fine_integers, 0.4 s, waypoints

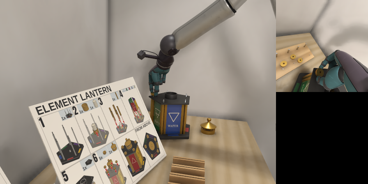R 584 -237 967, 0 0 -100, 45 -89 0, 9, tips 13 30 124, 18 64 126, 7 45 70, -10 42 62, -22 41 56. Base. Camera 432 821 1255, 20 -94 -26, -98 -21 3
58429,-23657,96687,-30530,-7264,-29,906,1255,3043,12442,1816,6417,12553,657,4481,7026,-1021,4209,6179,-2191,4068,5580,0,0,0

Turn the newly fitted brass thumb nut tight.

58411,-23637,96705,-30532,-7253,-25,1324,1707,2602,12453,1492,6717,12531,655,4475,7030,-1025,4209,6198,-2117,4075,5493,-5,-1,0
